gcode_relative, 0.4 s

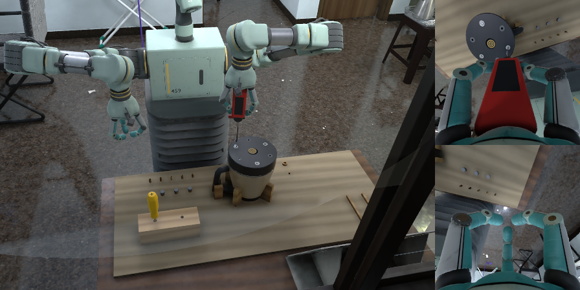R 343 -216 276, 0 0 -100, -24 -97 0, 17, tips 0 -17 132, 14 8 132, -14 8 132. L 351 138 358, 1 1 -100, 22 -98 -1, 36, tips 0 29 145, 26 -15 145, -15 -12 145. Base. Camera 1312 -103 1046, -75 14 -65, 16 99 3

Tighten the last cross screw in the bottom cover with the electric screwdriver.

T2 G91 G1 X0.8 Y0.2 Z-13.1 A0.0 B0.0 C0.0 S21.3
